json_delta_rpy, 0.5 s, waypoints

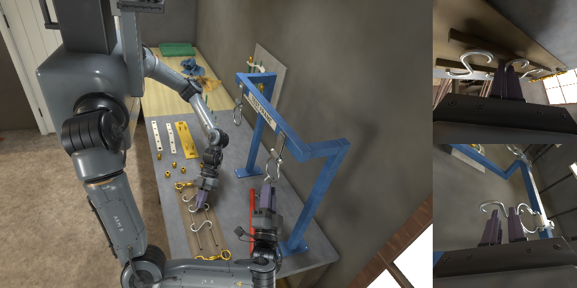R 510 -216 323, 19 88 45, -75 -17 64, 16. L 318 -42 32, -26 -63 -74, 73 -63 28, 4. Base. Camera 238 -751 941, 13 77 -63, 99 -9 9

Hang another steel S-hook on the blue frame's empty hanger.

{"right": {"position": {"x": -19.5, "y": -31.4, "z": -25.6}, "rotation": {"roll": -6.8, "pitch": 1.2, "yaw": -3.2}, "grip": 0.28}, "left": {"position": {"x": 16.3, "y": 20.5, "z": 41.3}, "rotation": {"roll": -9.1, "pitch": 5.7, "yaw": 8.1}, "grip": 0.00}}
